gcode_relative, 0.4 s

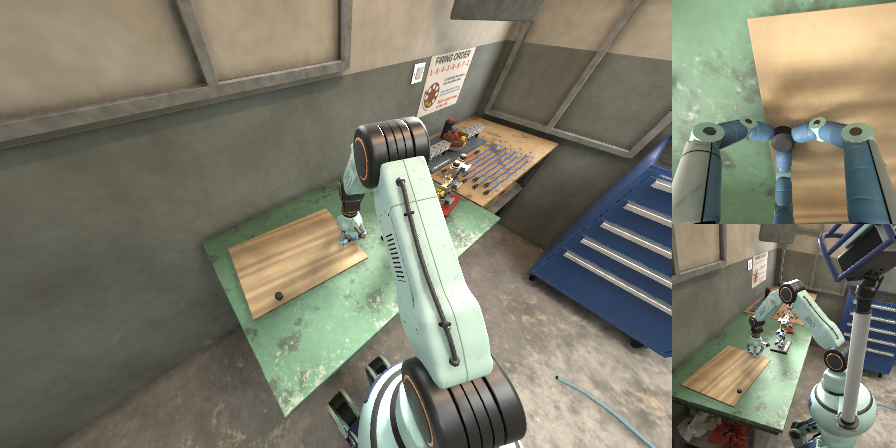R 463 -224 13, 0 0 -100, 65 76 0, 22, tips 0 -20 132, 16 9 133, -16 9 133. Base. Head -37 47. Camera 38 162 709, 55 -42 -73, -61 -80 0

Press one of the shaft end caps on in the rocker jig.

G91 G1 X0.0 Y0.0 Z3.5 A0.0 B0.0 C0.0 S5.4
M100 (thumb) 0.0 1.7 -0.6
M100 (index) -2.5 -1.5 -1.2
M100 (middle) 3.2 -2.1 -2.0
